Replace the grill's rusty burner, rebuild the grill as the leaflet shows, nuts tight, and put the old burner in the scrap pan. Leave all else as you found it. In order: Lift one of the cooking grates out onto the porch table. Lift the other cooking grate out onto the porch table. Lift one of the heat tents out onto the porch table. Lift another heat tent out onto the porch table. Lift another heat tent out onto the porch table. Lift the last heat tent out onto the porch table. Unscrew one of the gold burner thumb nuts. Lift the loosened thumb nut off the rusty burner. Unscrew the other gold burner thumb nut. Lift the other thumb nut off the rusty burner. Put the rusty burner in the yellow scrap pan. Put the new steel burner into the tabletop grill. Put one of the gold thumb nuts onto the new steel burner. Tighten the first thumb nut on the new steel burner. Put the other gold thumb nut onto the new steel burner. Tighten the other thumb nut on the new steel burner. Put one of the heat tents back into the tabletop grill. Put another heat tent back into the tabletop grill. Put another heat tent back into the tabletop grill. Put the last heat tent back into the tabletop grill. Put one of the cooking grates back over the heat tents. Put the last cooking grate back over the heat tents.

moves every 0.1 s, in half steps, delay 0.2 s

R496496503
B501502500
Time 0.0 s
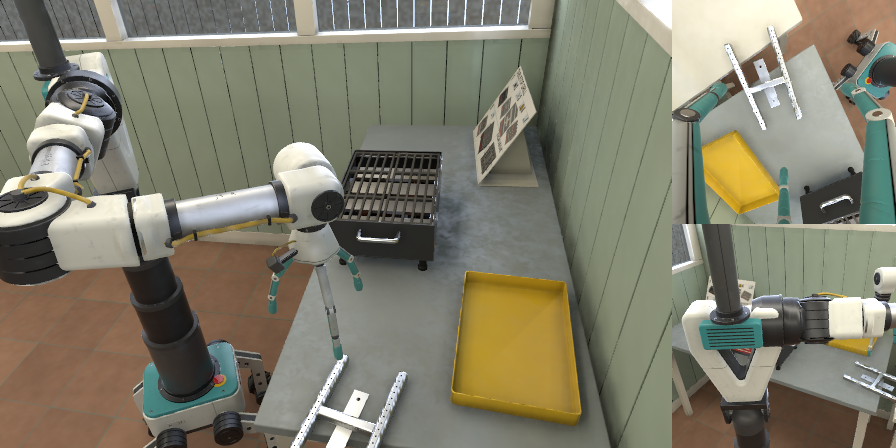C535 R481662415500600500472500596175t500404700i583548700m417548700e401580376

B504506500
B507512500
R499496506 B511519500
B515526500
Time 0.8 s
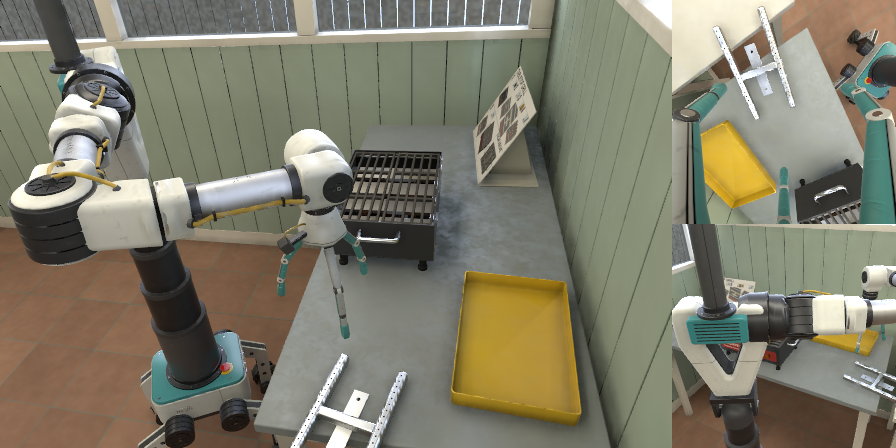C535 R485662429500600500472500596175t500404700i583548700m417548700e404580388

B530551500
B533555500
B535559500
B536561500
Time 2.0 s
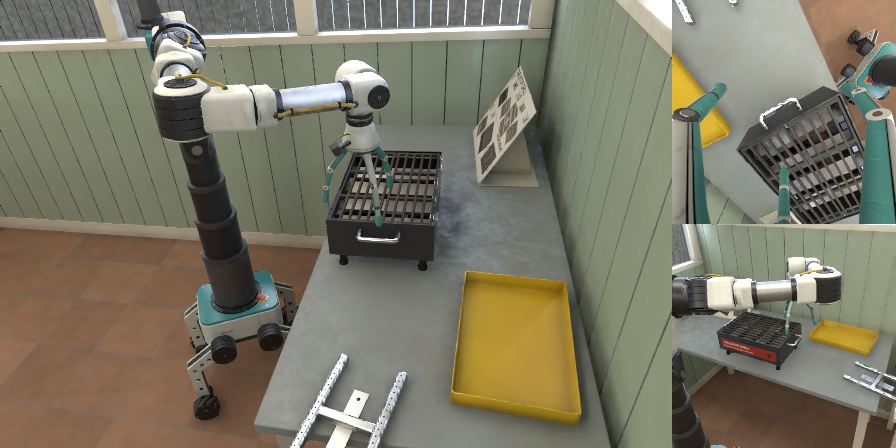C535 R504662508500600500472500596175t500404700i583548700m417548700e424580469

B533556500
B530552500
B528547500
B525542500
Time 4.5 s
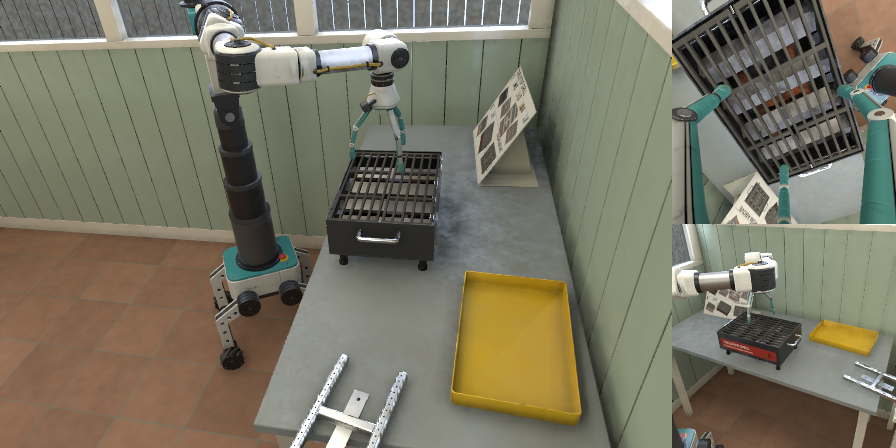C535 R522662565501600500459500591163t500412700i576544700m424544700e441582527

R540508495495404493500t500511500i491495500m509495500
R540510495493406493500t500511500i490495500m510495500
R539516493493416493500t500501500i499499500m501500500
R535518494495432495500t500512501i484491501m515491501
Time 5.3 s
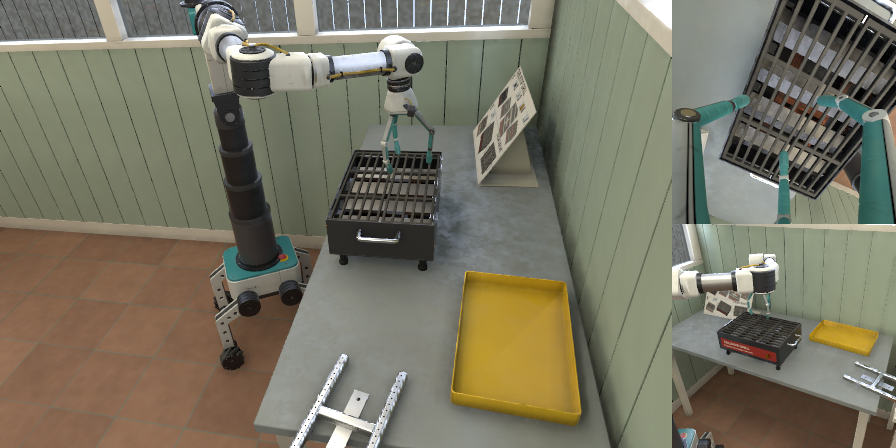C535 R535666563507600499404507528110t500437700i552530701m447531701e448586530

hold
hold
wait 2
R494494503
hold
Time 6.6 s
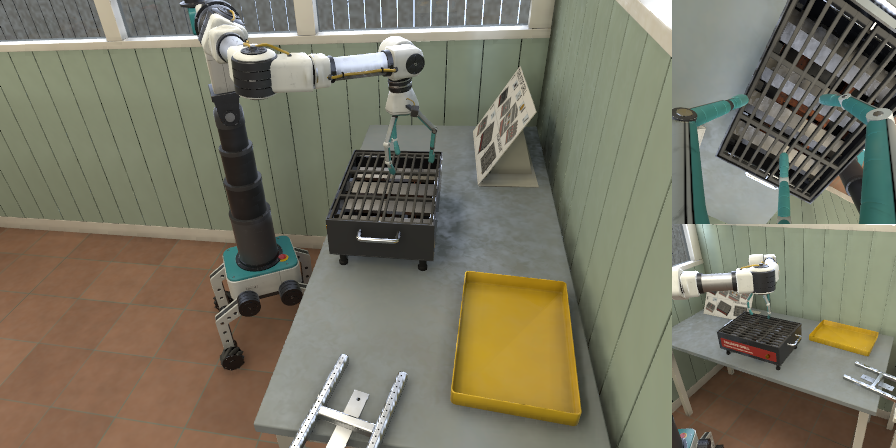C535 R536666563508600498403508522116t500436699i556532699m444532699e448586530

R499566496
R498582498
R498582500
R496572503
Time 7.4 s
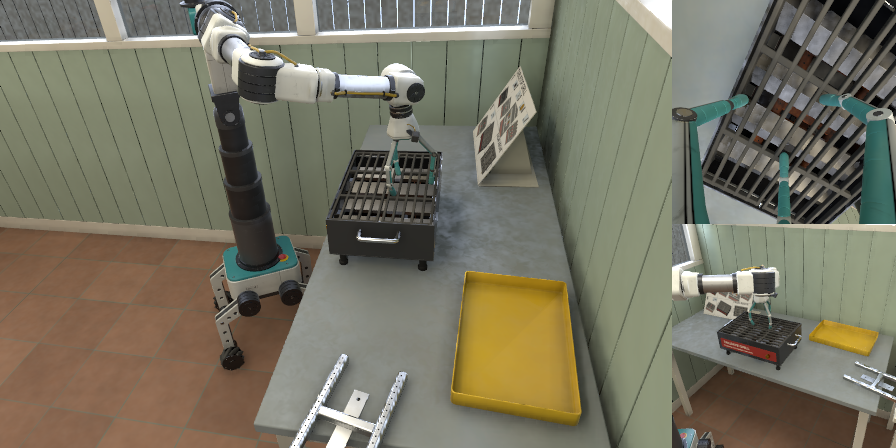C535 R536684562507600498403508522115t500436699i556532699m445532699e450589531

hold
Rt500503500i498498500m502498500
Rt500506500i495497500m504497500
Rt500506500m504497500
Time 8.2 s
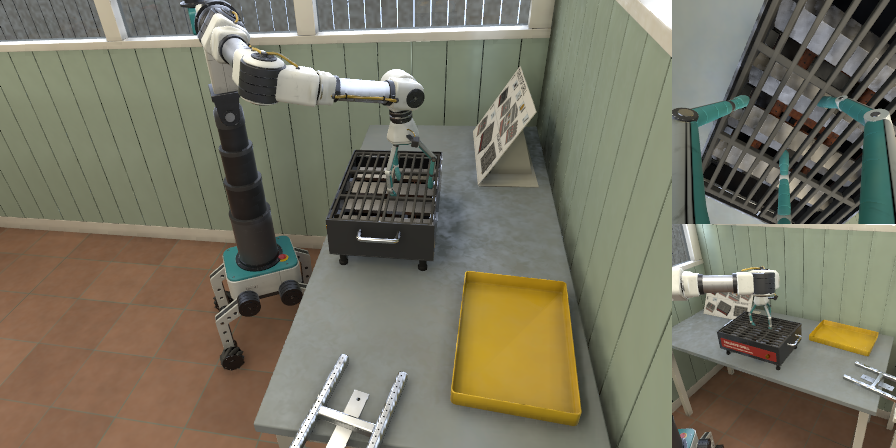C535 R536687562508600498403508522105t500438700i550529699m450529699e450590531

Ri496497500m504497500
Ri496497500m504497500
Ri496497500m504497500
hold
Ri496496500m504497500
Rm504496500
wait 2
Ri500499500m499499500
Rt500518499i480487497m520487497
Rt500537497i458474490m542474490
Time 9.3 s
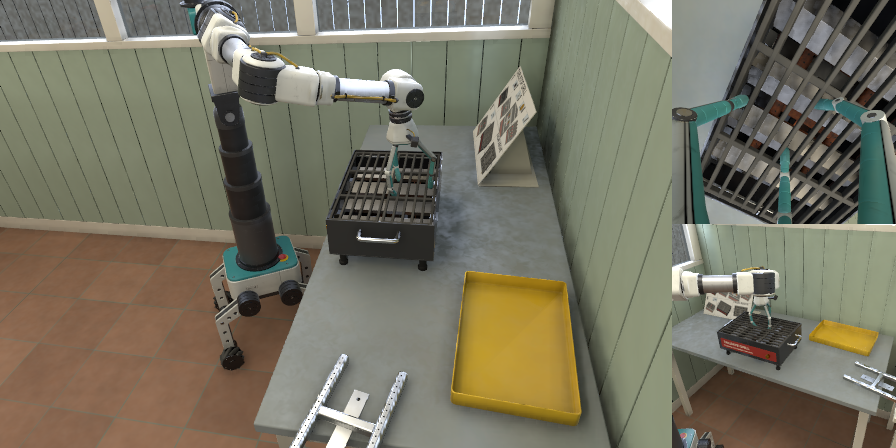C535 R536687562508600498403508522100t500437699i545528700m455528700e450590531

Rt500550492i445465480m555465480
Ri456466482m544466482
Rt500557489i464465481m536465481
Rt500556489i472468484m528468484
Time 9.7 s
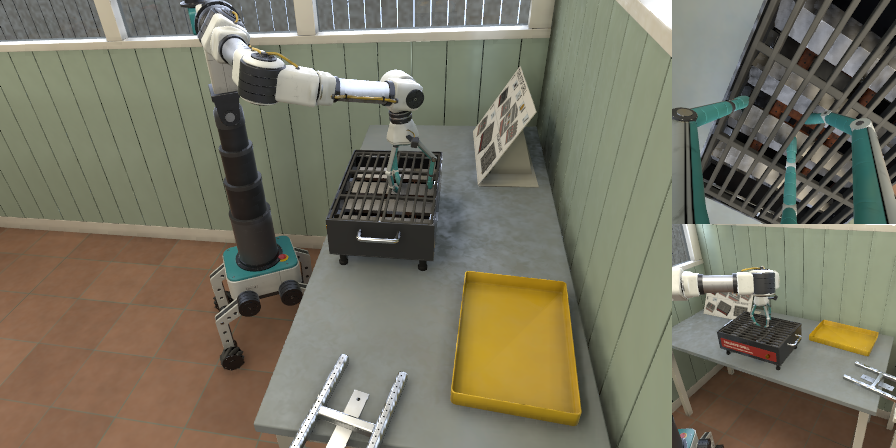C535 R536687562508600498403508522069t500439699i519525696m481525696e450590531

R496494503
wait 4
R496492503
hold
R496490503
hold
hold
R496480503
R496466503
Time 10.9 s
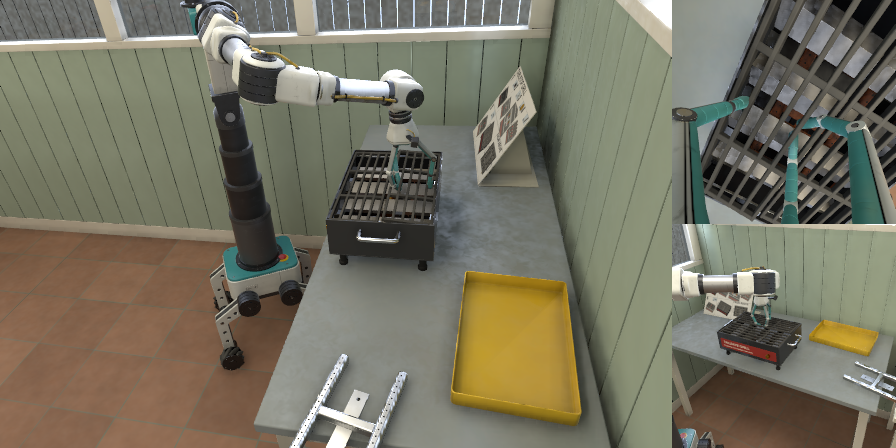C535 R536687562508600498403508522060t500440699i510522695m490522695e450590531

R496444503
R497424505
R494414509
R491422520
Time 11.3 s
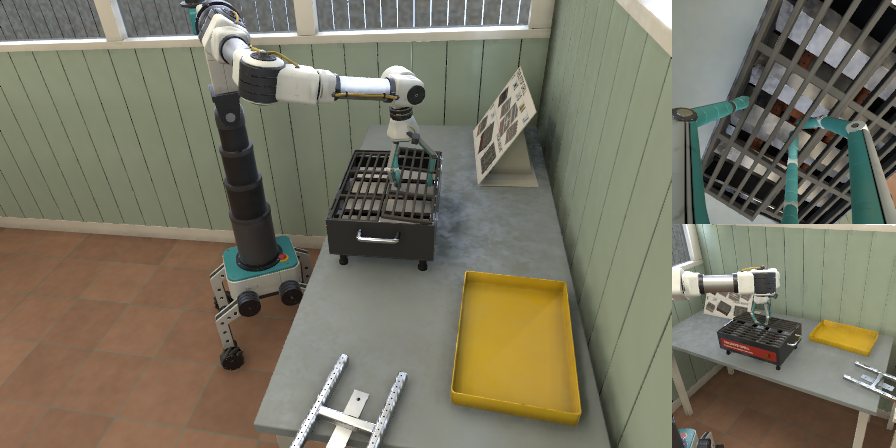C535 R536683562507600498403507522060t500440699i510523695m490523695e450589531

R486438545
R479456575
R471470611
R462478639
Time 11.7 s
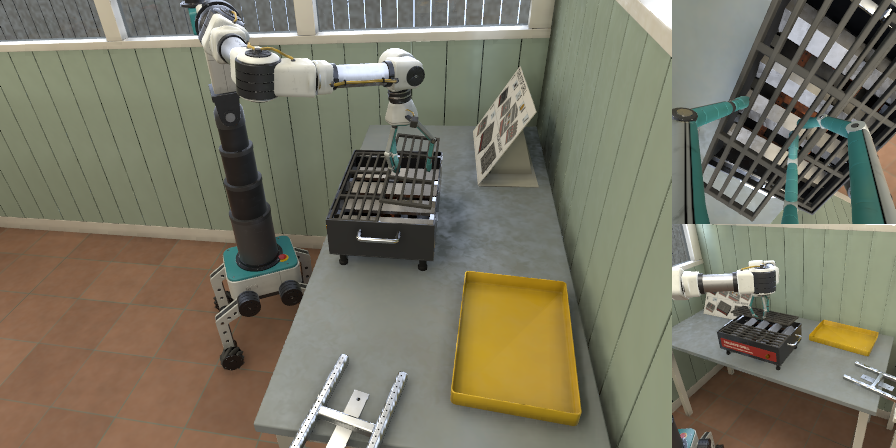C535 R535673565507600499403507522060t500440699i510523695m490523695e449587530

R457484660
R454488673e558532530
R450490677e568536539
R451490679e578540549
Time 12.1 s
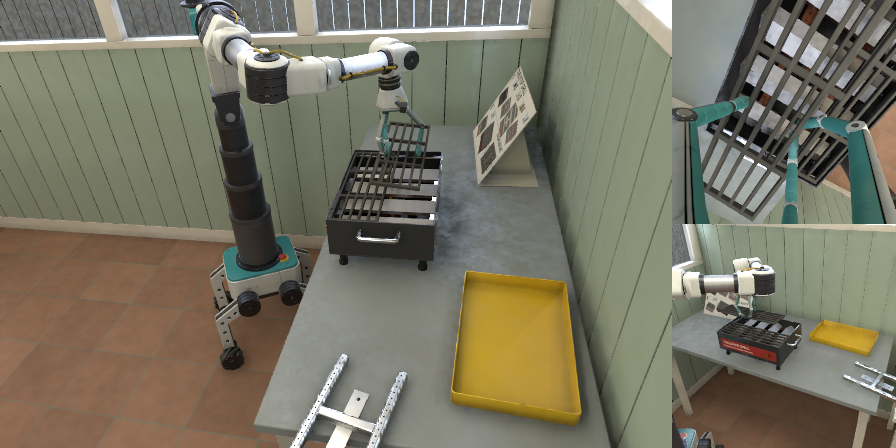C535 R530672586507600498403507522060t500440699i510523695m490523695e453590532

R451488679e586542560
R451490679
R451490679502500498500
R451490679
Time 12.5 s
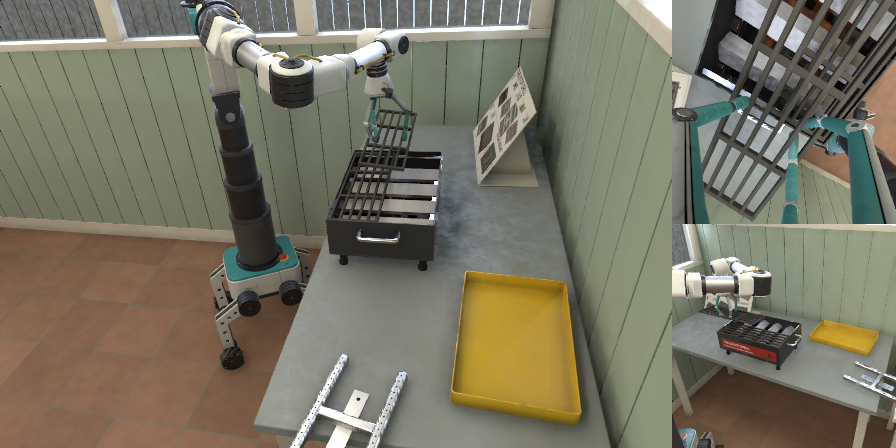C535 R523672613507600498403507522060t500440699i510523695m490523695e466597540

R450488677
R448490678
R450490677
R450490677e583536646
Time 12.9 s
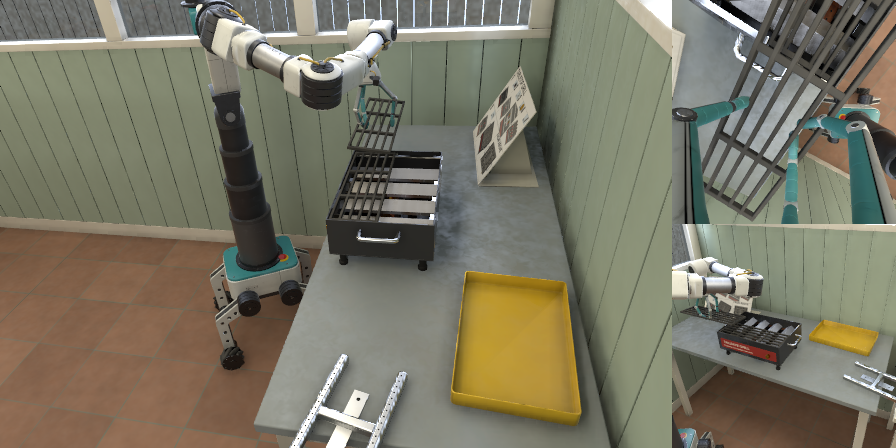C535 R516672640507600499403508522060t500440699i510523695m490523695e481605555

R453494671e571532648
R453502661e558526642
R461524635
R468550605
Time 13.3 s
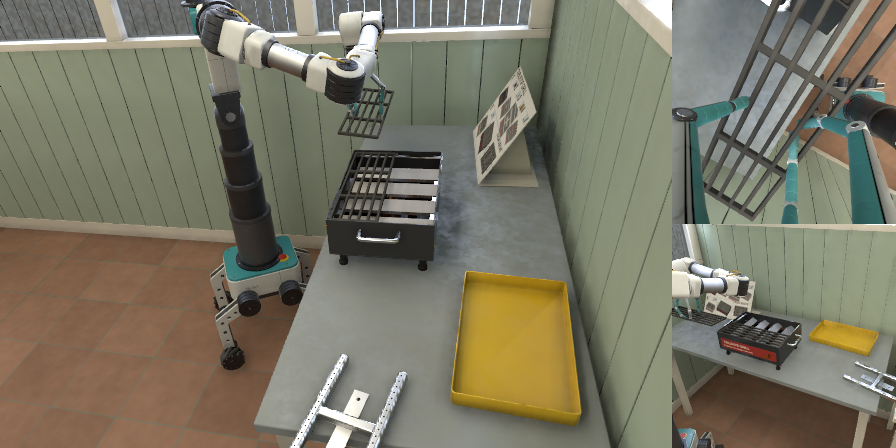C535 R509672667507600499403507522060t500440699i510523695m490523695e495612578

R477588567
R486620537
R491646516
R495658505
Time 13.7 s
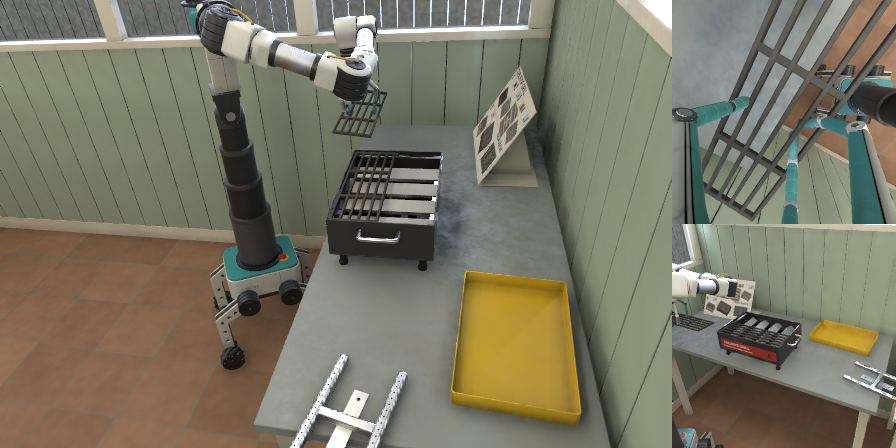C535 R505682683507600498403508522060t500440699i510523695m490523695e500618596

R494650501
R496632501
R496604501
R496576501
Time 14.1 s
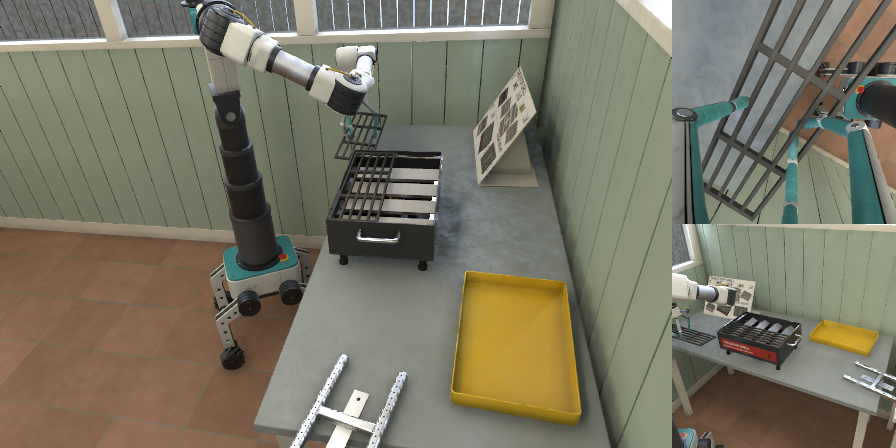C535 R504706685507600499403507522060t500440699i510523695m490523695e495628597

R496544501
hold
hold
hold
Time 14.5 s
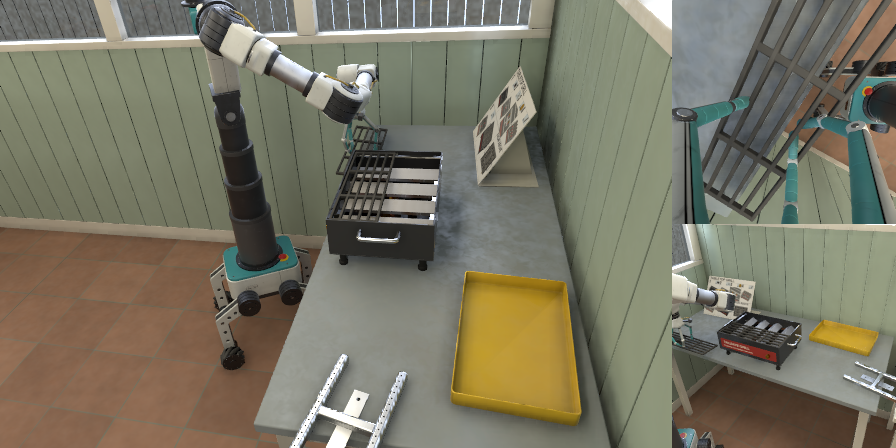C535 R504719685507600499403507522060t500440699i510523695m490523695e492634597

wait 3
R498492500
hold
hold
R498494500
R500498500497500496500
R500500500
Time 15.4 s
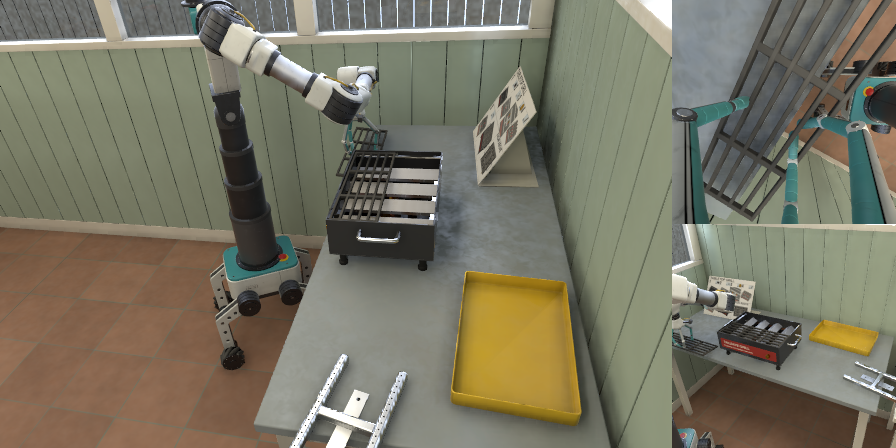C535 R504720684507600499403507522060t500440699i510523695m490523695e492635597

R500502500
R498504500
R498506500
R498506500
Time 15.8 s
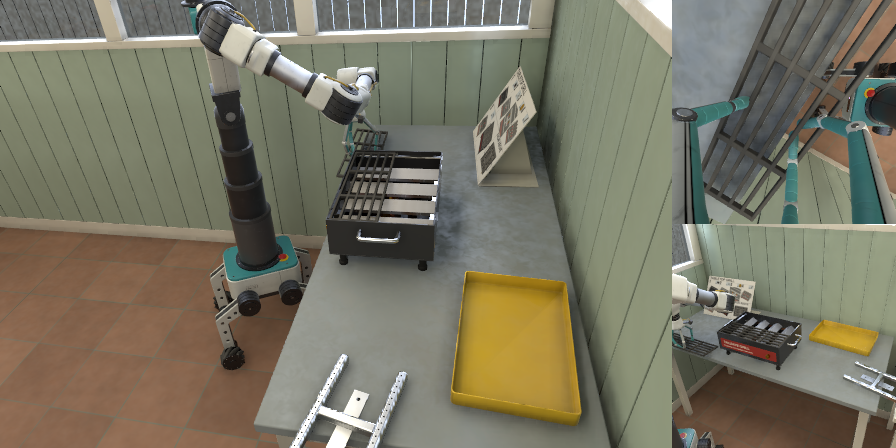C535 R505722684508600498403508522060t500440699i510523695m490523695e492635598

R498504500
R496504501
R496504501
R496502503
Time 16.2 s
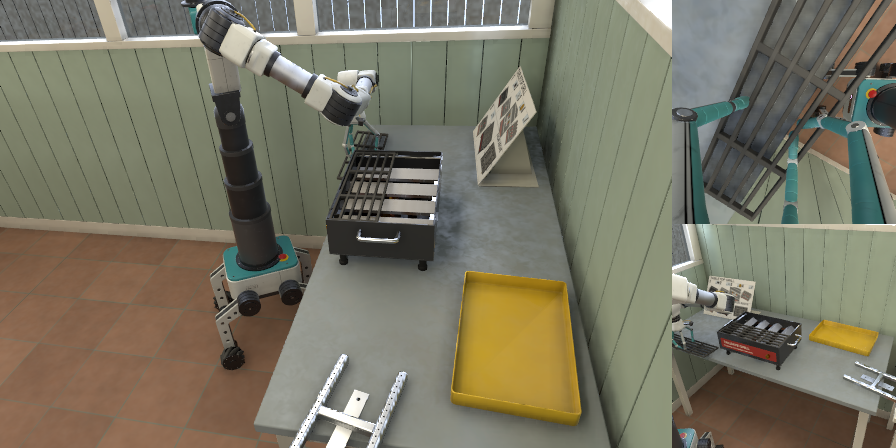C535 R505724684508600498403508522060t500440699i510523695m490523695e491636598

R496500503
hold
hold
R498492500500500498500
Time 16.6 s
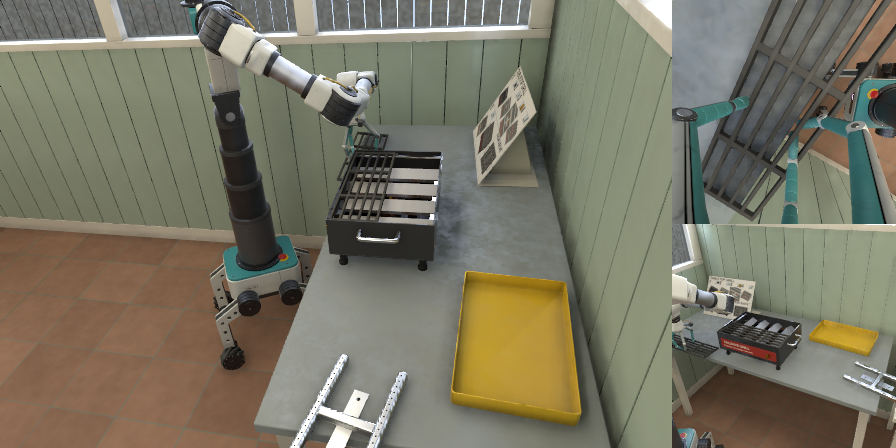C535 R505725684509600498403510522060t500440698i510523695m490523695e491636598

hold
hold
R498490500
R496490501500500498500
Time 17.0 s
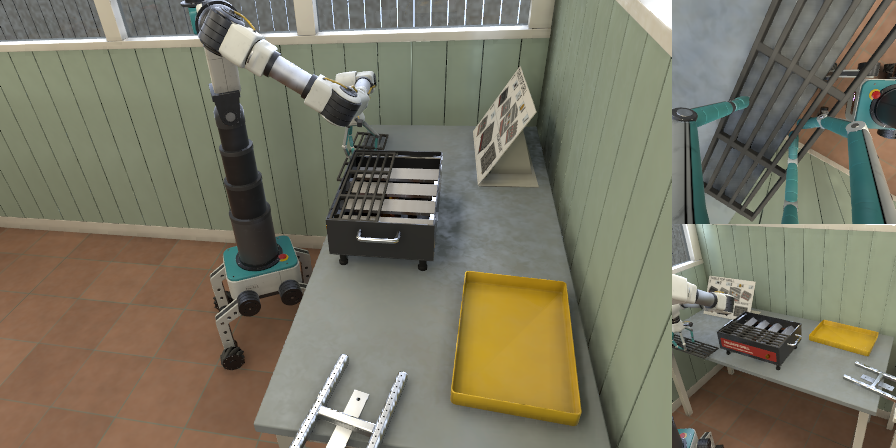C535 R505725684510599498403511522060t500440699i510523695m490523695e491637598

hold
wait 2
Rt500555489i472471484m528471484
R498500502500500502500t500549492i478474488m522474488
R498502502501498504500t500527498i503489500m498489500
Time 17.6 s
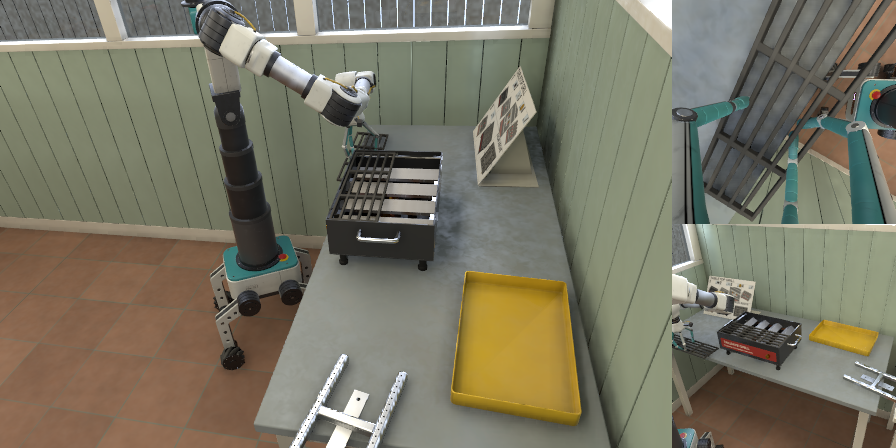C535 R505725684511599498403511522060t500440699i510523695m490523695e491637598

R498504502501498506500t500502501i533505505m468505505
Rt500494501i543511504m457511504
Rt500493501i544511501m455511501
Rt500494501i529507498m471507498
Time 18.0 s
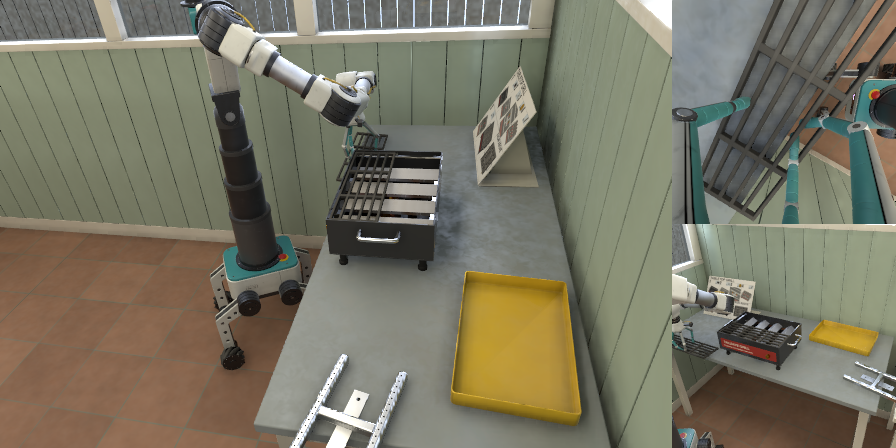C535 R505725684510599498403510522069t500441698i517527697m483527697e491637598

Ri512500499m488500499
Rt500496501i507498500
Rm488499499
R498506500i507498499m487500499
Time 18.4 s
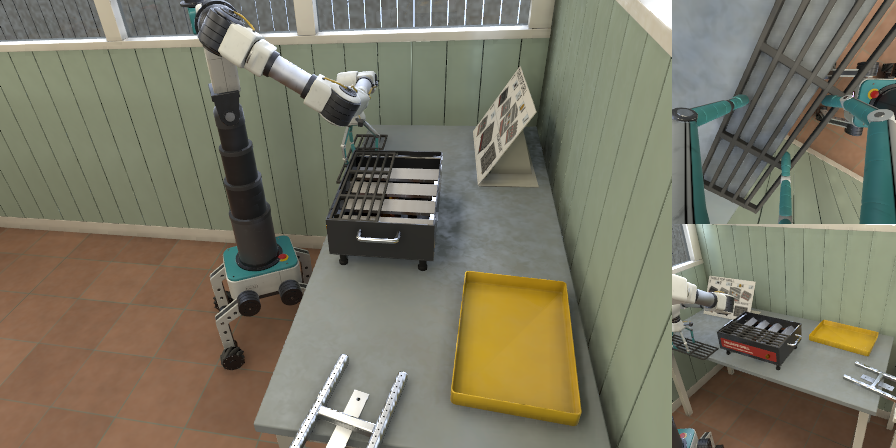C535 R505725684509600499403509521115t500436700i556535699m448534700e491636598

Rt500498500
Rm486500499
hold
Rt500499499m485501498
Ri507499500
Rt500500499m484501498
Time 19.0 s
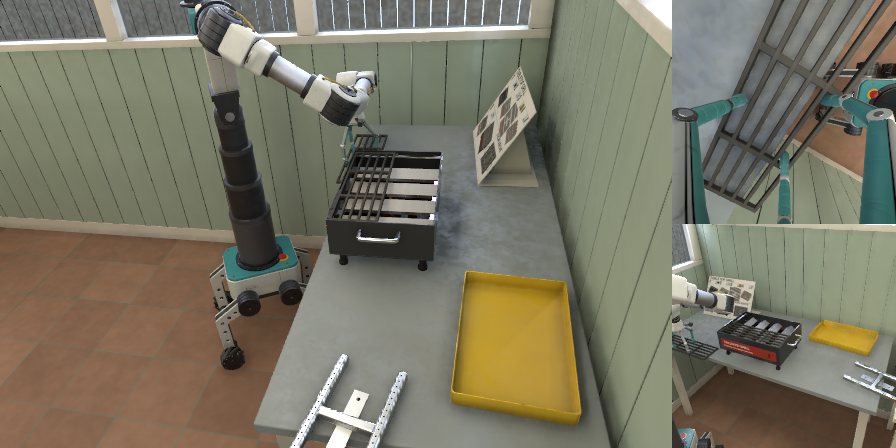C535 R505725684509600499403509521115t500434700i555532699m447532700e491637598

Rt500501500
Rt500501501
Rm483501498
hold
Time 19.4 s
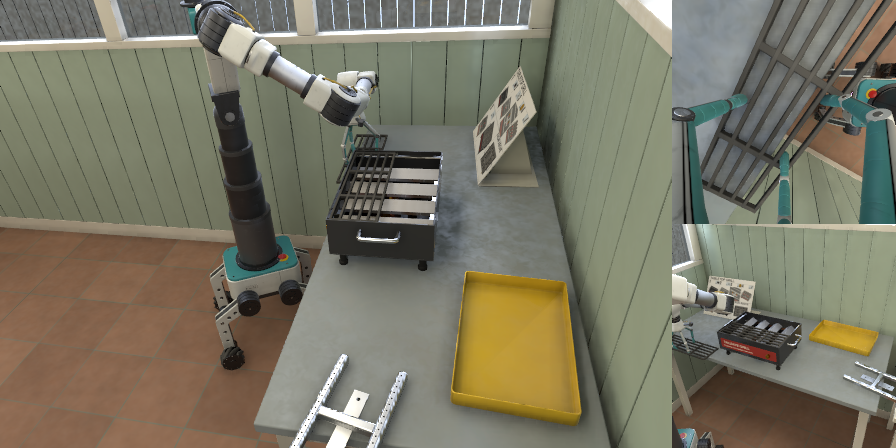C535 R505725684508600499403508521115t500434699i555532700m447532700e491637598

R500498500t500502501m482501498
R500488500i508498499
R500466500t500502500m482502497
R498440500t500500499i510500499m481503497
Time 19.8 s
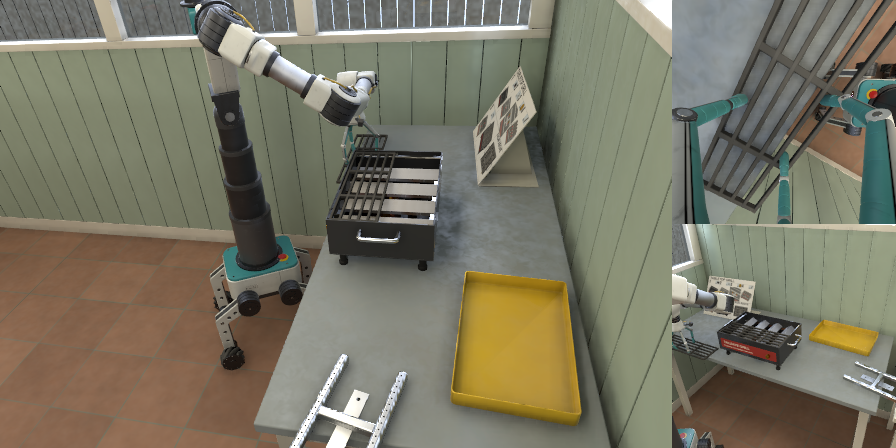C535 R505725684509600498403509521114t500435700i555532700m446531700e491636598

R498404502t500493500i516503499m476507497
R500372500t500487500i520508498m474510496
R499348492t500484500i510509500m494508500
R500332486t500484500i506509501m501506503
